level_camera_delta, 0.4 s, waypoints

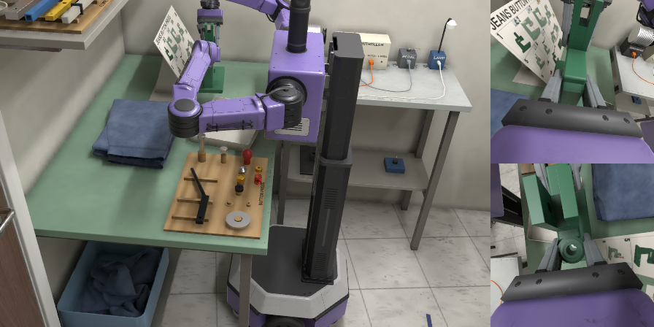R -112 761 1859, 0 86 -50, -100 1 1, 42. L -112 767 1754, 1 43 90, 100 -1 -1, 41. Base. Camera 1027, 2 58 82, 100 -3 0

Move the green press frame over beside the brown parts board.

R463468332500499501490 L463471327502499501490 B500500500
